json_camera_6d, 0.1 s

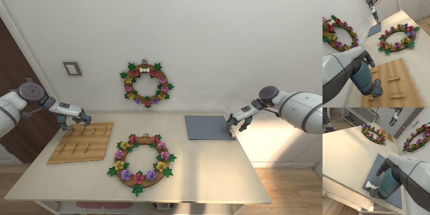R 439 128 802, -1 79 61, -100 -1 1, 34, tips 21 20 154, 22 96 155, 9 54 92. L -439 107 717, 0 79 62, -94 21 -27, 31, tips 24 -23 135, 24 -93 136, 8 -55 93. Base. Head 0 38. Camera 669, 0 -79 -62
{"right": {"position": [0.439, 0.128, 0.802], "rotation": [-0.011, 0.614, -0.789, -1.000, -0.011, 0.005], "gripper": 0.034, "thumb": [0.021, 0.020, 0.154], "index": [0.022, 0.096, 0.155], "middle": [0.009, 0.054, 0.092]}, "left": {"position": [-0.439, 0.107, 0.717], "rotation": [0.346, 0.579, -0.738, -0.938, 0.212, -0.273], "gripper": 0.031, "thumb": [0.024, -0.023, 0.135], "index": [0.024, -0.093, 0.136], "middle": [0.008, -0.055, 0.093]}, "base": [0.000, 0.000, 0.000], "head": [0.000, 0.665]}

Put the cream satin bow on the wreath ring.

{"right": {"position": [0.441, 0.131, 0.806], "rotation": [-0.002, 0.614, -0.789, -1.000, 0.001, 0.004], "gripper": 0.032, "thumb": [0.021, 0.023, 0.154], "index": [0.022, 0.094, 0.155], "middle": [0.009, 0.054, 0.092]}, "left": {"position": [-0.439, 0.107, 0.717], "rotation": [0.346, 0.579, -0.739, -0.938, 0.212, -0.273], "gripper": 0.030, "thumb": [0.024, -0.023, 0.135], "index": [0.024, -0.093, 0.136], "middle": [0.008, -0.055, 0.093]}, "base": [0.000, 0.000, 0.000], "head": [0.000, 0.665]}
